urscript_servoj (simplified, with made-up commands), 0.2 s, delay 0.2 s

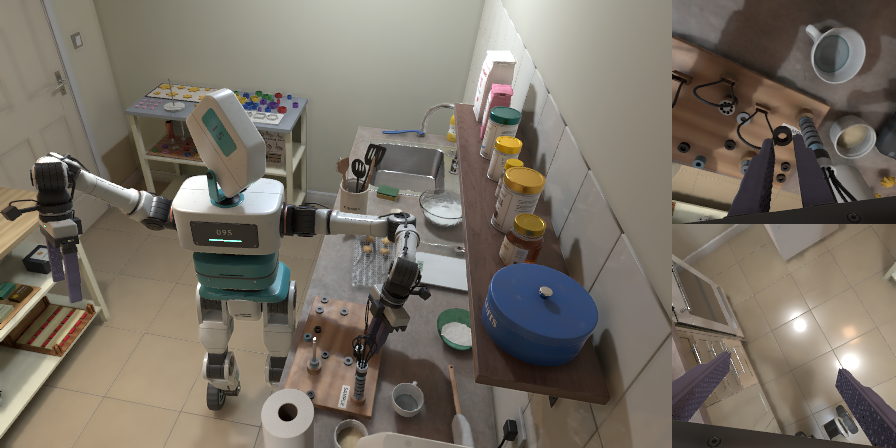R joints 154 40 -120 79 -58 97 -102, 487 -280 409, 34 0 -94, -67 -71 -25, 128. L joints 126 77 -109 87 108 -98 125, 440 454 186, 11 -22 -97, 92 39 2, 23. Torso joints 386. Base. Camera 1213 342 1193, -79 0 -61, -3 100 4
right: servoj([2.6829, 0.6905, -2.0988, 1.3779, -1.0182, 1.6860, -1.7886])
right: rq_move(0)
left: servoj([2.2037, 1.3450, -1.9007, 1.5210, 1.8919, -1.7091, 2.1853])
left: rq_move(210)
set_torso([0.386])
set_base([0.000, 0.000, 0.0000])

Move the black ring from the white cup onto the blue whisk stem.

right: servoj([2.6825, 0.6895, -2.0986, 1.3759, -1.0181, 1.6862, -1.7896])
left: servoj([2.2509, 1.2737, -1.8896, 1.7027, 2.0364, -1.7736, 1.9721])
left: rq_move(213)
set_base([0.000, 0.000, 0.0003])
